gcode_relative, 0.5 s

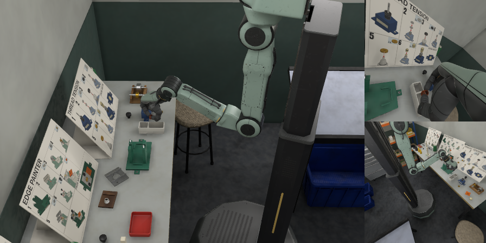R 510 -29 122, 1 0 -100, 89 -46 1, 5, tips 22 37 129, 25 70 131, 8 53 80, -13 50 71. Base. Camera -103 1222 1313, 26 -70 -66, -94 -34 -1

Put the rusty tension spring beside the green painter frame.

G91 G1 X-58.4 Y88.6 Z-16.3 A0.0 B0.1 C-7.7 S0.0
